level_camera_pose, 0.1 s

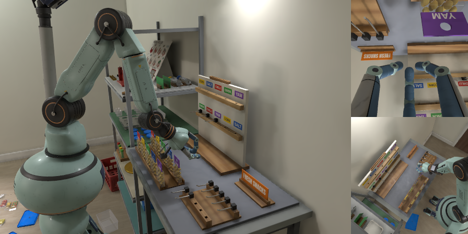R 69 476 988, 68 66 31, -2 -41 91, 21, tips 0 -24 147, 19 11 146, 8 -5 130. Base. Camera 636, -1 31 95, 100 4 0
R517619497568566531498459591021t500500500i500500500m500500500 B500500500

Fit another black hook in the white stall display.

R514624485568567530500459591021
